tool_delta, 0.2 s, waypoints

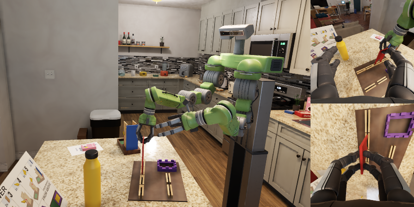R -44 497 1183, -15 99 -7, 99 15 0, 1, tips 19 -9 146, 18 8 146, -18 8 146, -18 -9 146. L 59 332 954, -83 38 40, 43 0 90, 120, tips 19 68 147, 18 -68 147, -18 -68 147, -18 68 147. Base. Camera 1620, 1 24 97, 100 -4 0

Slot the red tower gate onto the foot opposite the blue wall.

R499498486500500500499t500510495i500485493m500486494r500514494 L500500500500500500499t500500500i500500500m500500500r500500500 B500500500
